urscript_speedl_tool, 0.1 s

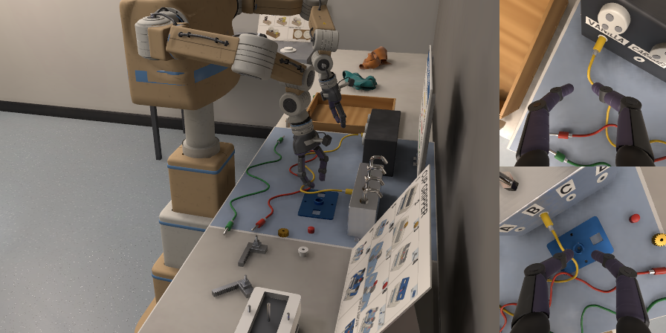R 171 698 1260, 26 96 -11, -72 12 -69, 27, tips 0 -22 146, 0 21 147. L 306 700 1688, 32 94 6, 23 -2 -97, 28, tips 0 23 146, 0 -22 147. Base. Camera 1647, -1 46 89, 100 2 0

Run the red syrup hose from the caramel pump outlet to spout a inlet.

speedl(in_tool([-0.010, 0.090, -0.035, -0.20, 0.04, 0.61]), a=5) # right
rq_move(200) # right
set_thumb([0.000, 0.000, 0.000]) # right
set_index([0.000, 0.000, 0.000]) # right
speedl(in_tool([-0.059, -0.031, -0.046, 0.25, 0.01, -0.68]), a=5) # left
rq_move(198) # left
set_thumb([0.000, 0.000, 0.000]) # left
set_index([0.000, 0.000, 0.000]) # left
set_base([0.000, 0.000, 0.00])
